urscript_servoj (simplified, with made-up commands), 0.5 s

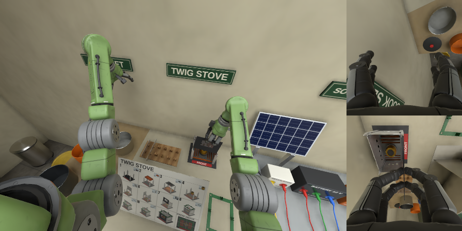R joints -4 7 78 28 76 -148 -107, 565 -105 242, -2 24 -97, -100 5 3, 0, tips 18 -6 145, 18 6 145, -18 5 146, -18 -6 145. L joints 20 40 67 29 52 -137 5, 662 411 465, 44 16 -88, -81 48 -32, 126, tips 18 74 147, 18 -74 147, -18 -74 147, -18 74 147. Torso joints 816. Base. Camera 118 16 809, 73 13 -67, 18 -98 0
right: servoj([-0.0638, 0.1308, 1.3668, 0.4826, 1.3192, -2.5855, -1.8713])
right: rq_move(255)
right: set_thumb([0.018, -0.006, 0.145])
right: set_index([0.018, 0.006, 0.145])
right: set_middle([-0.018, 0.005, 0.146])
right: set_ring([-0.018, -0.006, 0.145])
left: servoj([0.3537, 0.6902, 1.1696, 0.5134, 0.9114, -2.3978, 0.0821])
left: rq_move(0)
left: set_thumb([0.018, 0.074, 0.147])
left: set_index([0.018, -0.074, 0.147])
left: set_middle([-0.018, -0.074, 0.147])
left: set_ring([-0.018, 0.074, 0.147])
set_torso([0.816])
set_base([0.000, 0.000, 0.0000])

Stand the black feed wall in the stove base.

right: servoj([-0.0620, 0.1132, 1.3404, 0.5214, 1.2959, -2.5577, -1.8989])
right: set_thumb([0.017, 0.019, 0.130])
right: set_index([0.019, -0.029, 0.121])
right: set_middle([-0.017, -0.030, 0.121])
right: set_ring([-0.017, 0.029, 0.120])
